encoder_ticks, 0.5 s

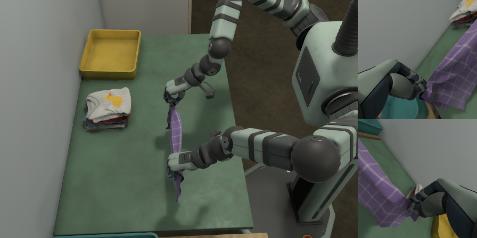R joints 125 13 48 113 48 29 0, 538 -67 983, 18 1 -98, 98 8 18, 0, tips 12 31 105, 18 43 106, 4 43 105, -11 39 102. L joints 131 39 33 119 30 29 -30, 540 204 982, 19 -1 -98, -98 10 -19, 0, tips 12 -32 104, 18 -40 105, 3 -39 105, -10 -38 102. Torso joints 759. Base. Camera 551 741 1920, -3 -62 -79, -100 5 -1
3466,2196,2588,3336,2591,2373,2051,0,12,31,105,18,43,106,4,43,105,-11,39,102,3539,2497,2425,3405,2385,2375,1708,0,12,-32,104,18,-40,105,3,-39,105,-10,-38,102,759,0,0,2048

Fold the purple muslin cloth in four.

3452,2197,2594,3311,2593,2374,2044,0,17,65,86,15,23,95,4,32,99,-11,39,102,3529,2486,2429,3381,2383,2365,1711,0,17,-62,88,15,-21,95,5,-28,99,-10,-39,103,759,0,0,2048
